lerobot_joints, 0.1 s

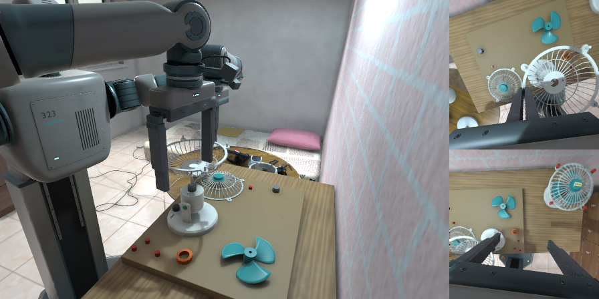R joints 116 18 -92 86 -66 97 -110, 597 -36 362, 0 0 -100, 0 -100 0, 128. L joints 106 56 -81 127 111 -102 -105, 452 270 289, 0 0 -100, 1 -100 0, 6. Torso joints 675. Base. Camera 889 -386 611, -46 79 -41, 85 52 3
{"right_j1.pos": 115.5, "right_j2.pos": 17.7, "right_j3.pos": -92.2, "right_j4.pos": 86.3, "right_j5.pos": -66.1, "right_j6.pos": 96.9, "right_j7.pos": -110.3, "right_grip.pos": 100, "left_j1.pos": 105.8, "left_j2.pos": 55.5, "left_j3.pos": -80.9, "left_j4.pos": 126.6, "left_j5.pos": 110.7, "left_j6.pos": -102.0, "left_j7.pos": -105.4, "left_grip.pos": 5, "t1.pos": 675.1, "forward.pos": 0.0, "left.pos": 0.0, "turn_left.pos": 0.0}

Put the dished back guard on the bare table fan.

{"right_j1.pos": 115.5, "right_j2.pos": 17.7, "right_j3.pos": -92.2, "right_j4.pos": 86.4, "right_j5.pos": -66.1, "right_j6.pos": 96.9, "right_j7.pos": -110.3, "right_grip.pos": 100, "left_j1.pos": 104.8, "left_j2.pos": 55.9, "left_j3.pos": -81.1, "left_j4.pos": 127.3, "left_j5.pos": 109.7, "left_j6.pos": -101.2, "left_j7.pos": -105.5, "left_grip.pos": 0, "t1.pos": 675.2, "forward.pos": -0.1, "left.pos": -0.1, "turn_left.pos": 0.0}
